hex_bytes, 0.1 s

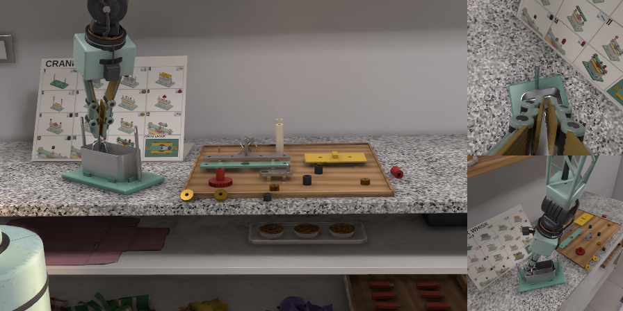R -340 358 1571, -21 91 36, 86 0 52, 5. Base. Camera 492, -1 27 96, 100 3 0

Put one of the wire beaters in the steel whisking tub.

7ED800829800800800FFF800800800
